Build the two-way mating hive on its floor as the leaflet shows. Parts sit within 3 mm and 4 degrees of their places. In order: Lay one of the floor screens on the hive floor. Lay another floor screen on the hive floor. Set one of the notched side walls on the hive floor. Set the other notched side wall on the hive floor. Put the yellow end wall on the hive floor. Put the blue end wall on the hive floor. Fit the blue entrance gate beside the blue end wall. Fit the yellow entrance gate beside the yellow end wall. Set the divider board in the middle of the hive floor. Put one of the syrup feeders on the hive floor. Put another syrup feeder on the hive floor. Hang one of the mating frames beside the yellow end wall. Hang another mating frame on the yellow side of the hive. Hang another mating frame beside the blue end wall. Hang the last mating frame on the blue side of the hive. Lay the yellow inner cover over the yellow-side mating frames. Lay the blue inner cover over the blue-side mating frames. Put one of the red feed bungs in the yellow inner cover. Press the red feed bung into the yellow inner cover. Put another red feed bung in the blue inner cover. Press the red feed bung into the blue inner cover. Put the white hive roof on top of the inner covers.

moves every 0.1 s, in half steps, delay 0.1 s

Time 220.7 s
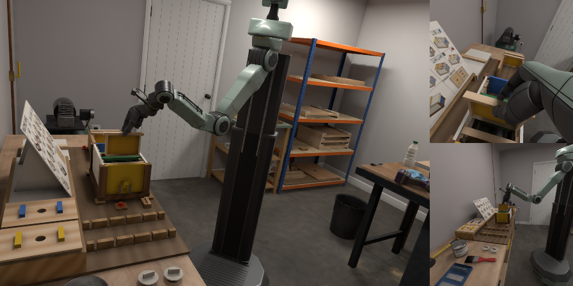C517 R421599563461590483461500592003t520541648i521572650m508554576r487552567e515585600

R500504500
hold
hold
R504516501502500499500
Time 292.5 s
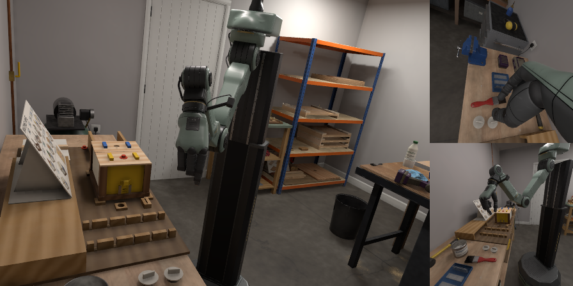C517 R504584442510598514499515401010t519536648i521577650m508553589r487548580e511581526

B500500560
B500500563
B500500565
B500500567
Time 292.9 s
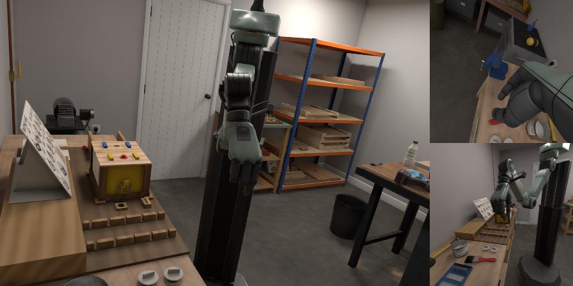C517 R536584438507598516518515403010t519536648i521577650m508553589r487548580e527581522

B500500567
B500500568
B500500566
B500500566
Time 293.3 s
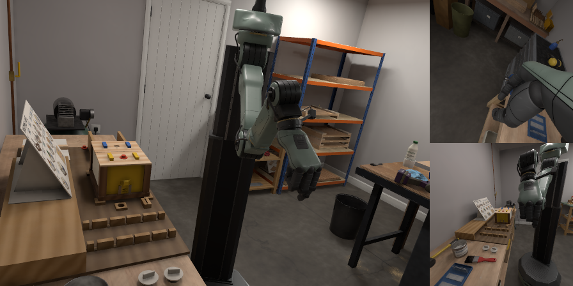C517 R572584441503598517538515409010t519536648i521577650m508553589r487548580e545581521

B500500564
B500500561
B500500557
B500500554
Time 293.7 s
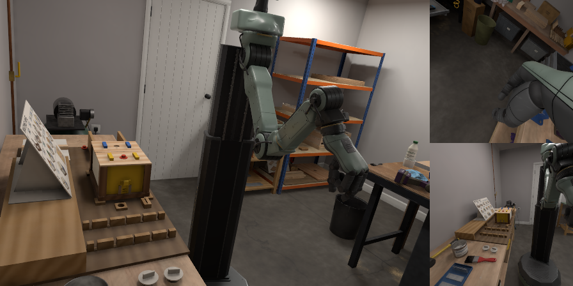C517 R604584450500598517555515418010t519536648i521577650m508553589r487548580e563581523

B500500550
B500500545
B500500539
B500500534
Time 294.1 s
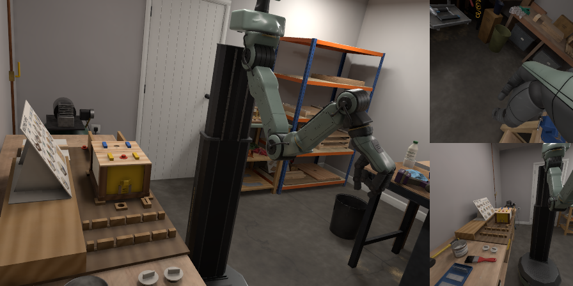C517 R627584461497598517566515427010t519536648i521577650m508553589r487548580e576581528

R498500499 B500500528
B500500521
B500500514
R498500499 B500500508
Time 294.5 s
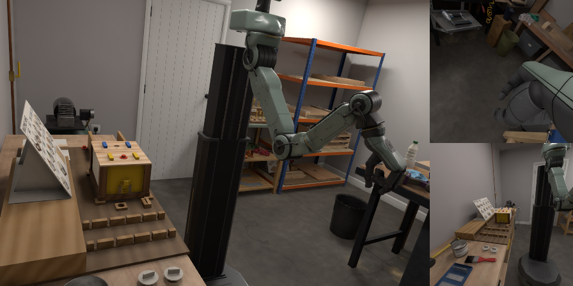C517 R639584468496598517572515432010t519536648i521577650m508553589r487548580e583581531

B499500503
B496500501
B491500500
B486500501
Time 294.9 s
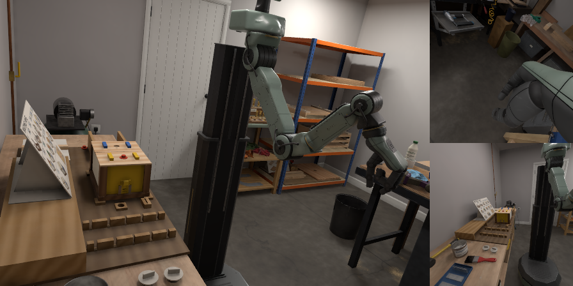C517 R640584470496598517573515433010t519536648i521577650m508553589r487548580e584581532

B481500502
B476500503
B471500503
B467500504
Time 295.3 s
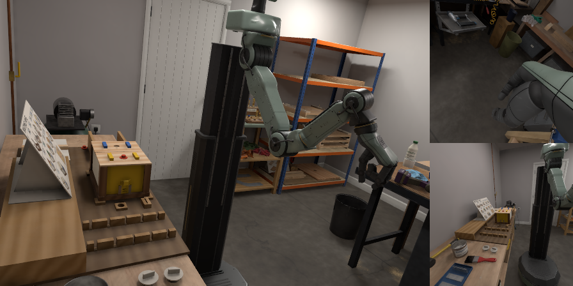C517 R636584479496598517573515433010t519536648i521577650m508553589r487548580e581581540

B463500504
B459500505
B455500505
B451500506
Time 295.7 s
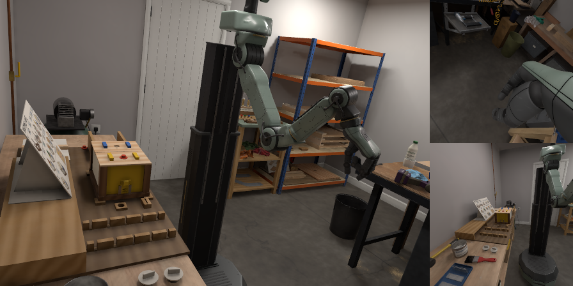C517 R631584495496598517574515434010t519536648i521577650m508553589r487548580e575581555

B448500506
B445500507
B443500507
B440500507
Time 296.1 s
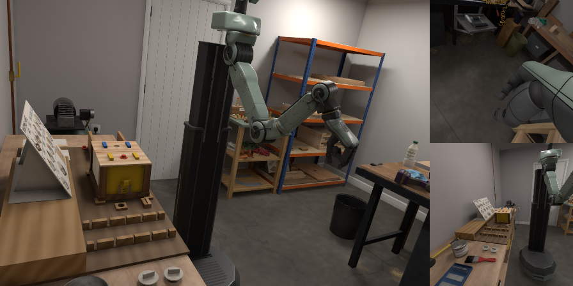C517 R623584519495598517575515436010t519536648i521577650m508553589r487548580e567581576

B438499507
B437499508
B436500506
B435500505
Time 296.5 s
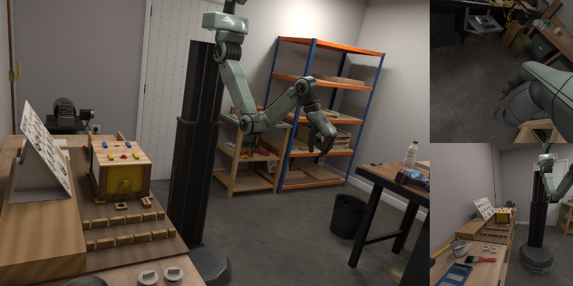C517 R614584546495598517577514437010t519536648i521577650m508553589r487548580e556581602

B435499508
B434499509
B434500506
B435500505
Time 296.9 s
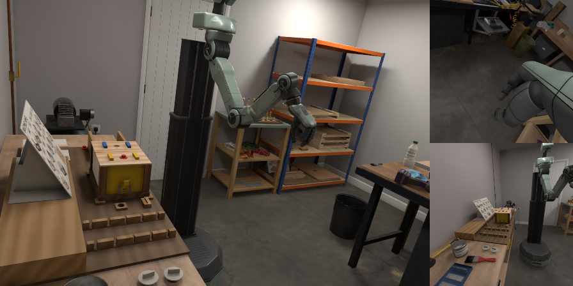C517 R603584574495598517578515439010t519536648i521577650m508553589r487548580e544581628

B437499508
B439499508
B441500505
B442500504
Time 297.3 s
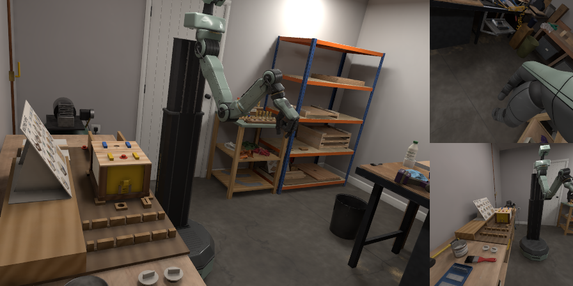C517 R592584601494599516579514441010t519536648i521577650m508553589r487548580e532581654

B445500507
B448499507
B451500506
B454500504
